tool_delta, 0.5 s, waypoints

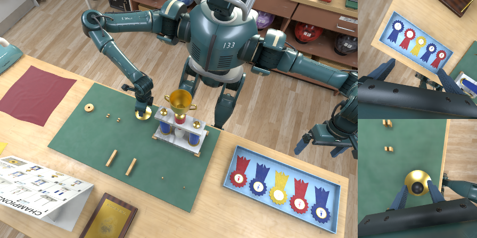R -171 922 511, -17 98 3, 14 0 99, 50. L 456 689 223, -2 98 -21, -100 -1 7, 110. Base. Camera 984, 1 90 45, 100 -1 0

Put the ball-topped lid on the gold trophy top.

R500500500500500500451 L500500500 B500500500
